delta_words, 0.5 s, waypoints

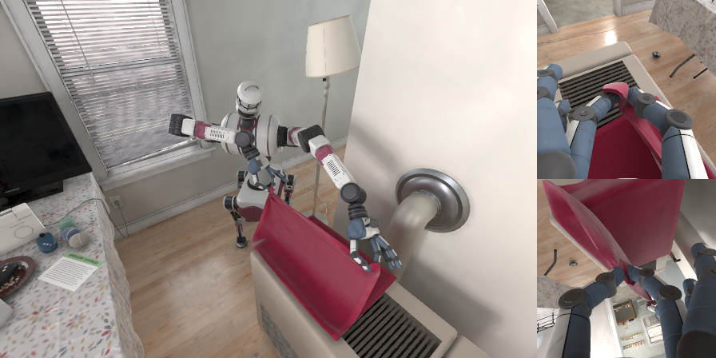R -13 647 858, 43 81 -41, 87 -25 42, 0, tips 0 -10 143, 23 78 145, 0 5 147, -23 78 145. L 291 660 464, 7 53 -84, -100 0 -8, 0, tips 0 9 144, 23 -77 145, 0 -4 147, -23 -78 145. Camera 1615, -2 57 82, 100 3 0

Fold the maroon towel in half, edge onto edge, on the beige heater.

R right 16 down 20 away 14 ccw 2 tipleft 1t500527484i500500500m500456464r500500500 L right 18 down 20 away 12 tipaway 3 ccw 3t500471482i500500500m500544464r500500500
